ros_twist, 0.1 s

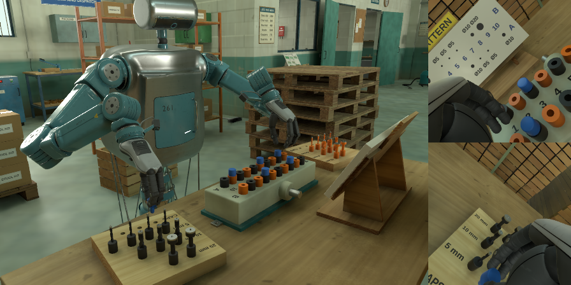R 493 -393 905, 0 0 -100, 97 -25 0, 13, tips 15 33 124, 24 61 125, 6 60 125. L 538 101 935, 0 0 -100, -100 1 0, 27, tips 14 -25 124, 24 -68 125, 5 -67 125. Base. Camera 1075 -812 1238, -65 71 -28, 74 67 -2

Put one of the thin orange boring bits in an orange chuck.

right_twist: {linear: {x: 0.090, y: 0.175, z: 0.046}, angular: {x: -0.01, y: 0.01, z: 0.19}}
right_gripper: {position: 0.000}
right_thumb: {thumb_x: 0.010, thumb_y: 0.021, thumb_z: -0.001}
right_index: {index_x: 0.000, index_y: -0.010, index_z: 0.000}
right_middle: {middle_x: 0.000, middle_y: -0.010, middle_z: 0.000}
left_twist: {linear: {x: -0.020, y: 0.222, z: -0.003}, angular: {x: 0.00, y: 0.00, z: 0.18}}
left_gripper: {position: 0.028}
left_thumb: {thumb_x: 0.000, thumb_y: 0.000, thumb_z: 0.000}
left_index: {index_x: 0.000, index_y: 0.000, index_z: 0.000}
left_middle: {middle_x: 0.000, middle_y: 0.000, middle_z: 0.000}
cmd_vel: {linear: {x: 0.000, y: 0.000}, angular: {z: 0.00}}
